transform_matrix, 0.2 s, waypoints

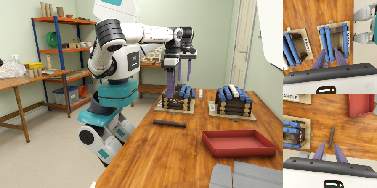R 389 -207 158, -1 0 -100, -3 -100 0, 40. L 429 61 172, 0 1 -100, -100 3 0, 40. Base. Camera 489 -1011 404, -28 92 -29, 96 28 -2
right matrix: 0.999 -0.033 -0.005 0.389 -0.033 -0.999 0.003 -0.207 -0.006 -0.002 -1.000 0.158; gripper: 0.040
left matrix: -0.032 -0.999 0.001 0.429 -0.999 0.032 0.007 0.061 -0.007 -0.001 -1.000 0.172; gripper: 0.040
base: 0.000 0.000 0.000

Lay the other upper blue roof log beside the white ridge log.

right matrix: 0.999 -0.033 -0.005 0.389 -0.033 -0.999 0.003 -0.207 -0.005 -0.003 -1.000 0.159
left matrix: -0.031 -1.000 0.000 0.428 -1.000 0.031 0.000 0.054 0.000 0.000 -1.000 0.159
